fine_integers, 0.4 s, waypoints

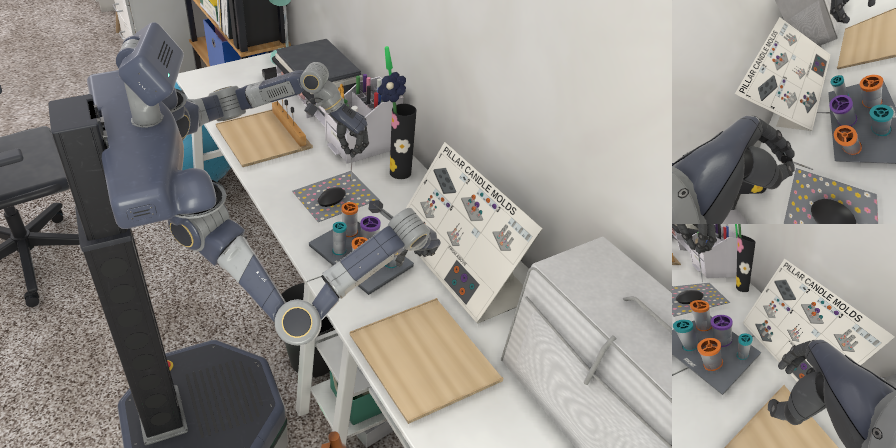R 554 -267 202, -13 22 -97, 86 50 0, 48, tips 15 15 124, 24 78 125, 7 79 125, -10 40 66, -22 40 59. L 577 161 229, 0 1 -100, -76 65 0, 4, tips 15 -36 124, 24 -53 125, 6 -57 125, -10 -43 56, -22 -42 51. Base. Camera -19 -1336 1323, 26 72 -65, 94 -35 -1
55364,-26735,20207,-14529,-25219,-1872,4779,1496,1541,12425,2376,7765,12504,684,7876,12550,-972,4038,6564,-2156,3956,5901,57681,16094,22868,-13104,28545,88,406,1498,-3621,12389,2375,-5343,12498,611,-5711,12487,-984,-4284,5604,-2197,-4160,5070,0,0,0

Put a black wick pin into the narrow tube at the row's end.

55351,-26746,20199,-14529,-25218,-1874,4762,1488,1573,12423,2373,7744,12501,680,7882,12546,-978,4046,6521,-2140,3957,5905,58534,1330,24360,-9531,29950,71,0,1540,-4470,12114,2320,-5038,12419,591,-5202,12243,-992,-4301,5587,-2130,-4164,5144,-9,-3,-1
